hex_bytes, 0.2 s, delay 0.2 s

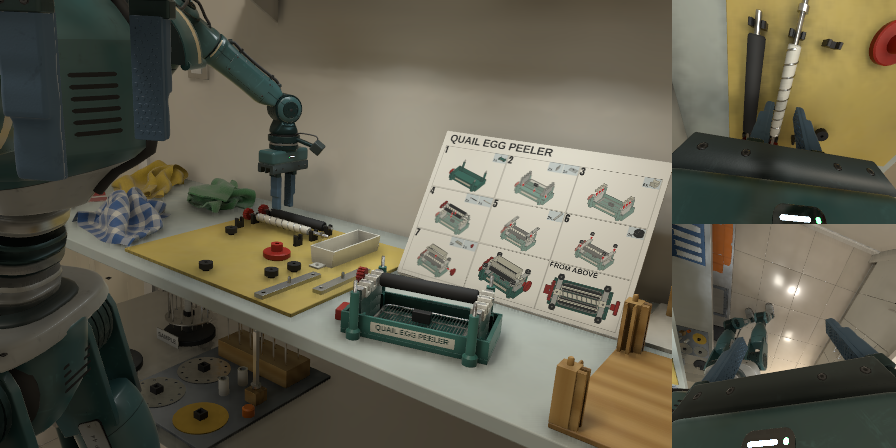R -123 61 359, 0 100 0, -16 0 -99, 110. L -104 377 1423, 0 100 -1, -64 -1 -77, 28. Base. Camera 1304, 1 28 96, 100 -4 0

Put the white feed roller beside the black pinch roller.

8008008008008008000008017FE805800800800BFF800800800
